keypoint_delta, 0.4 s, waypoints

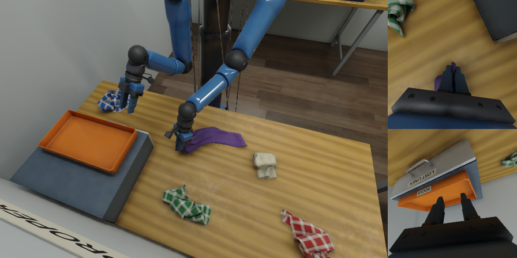R -313 629 517, -37 79 -49, 80 0 -60, 40. L -104 829 427, -23 94 -24, -54 8 84, 9. Base. Camera 885, -3 84 54, 100 4 0

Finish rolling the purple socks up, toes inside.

R501500500 L497528502483488475479488483 B500500500
